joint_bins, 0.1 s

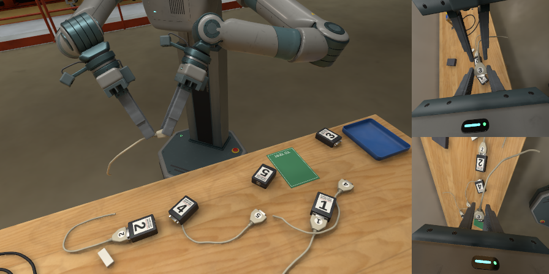R joints 72 -10 -58 63 -114 82 105, 678 258 235, 7 50 -86, -67 -62 -41, 30. L joints 51 59 -48 124 -127 73 0, 647 294 231, 63 -21 -75, -68 -61 -41, 38. Torso joints 755. Camera 1059 636 645, -66 -37 -65, -43 90 -7

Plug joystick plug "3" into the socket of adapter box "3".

128 128 128 127 128 127 128 60 128 128 128 128 128 128 128 57 128
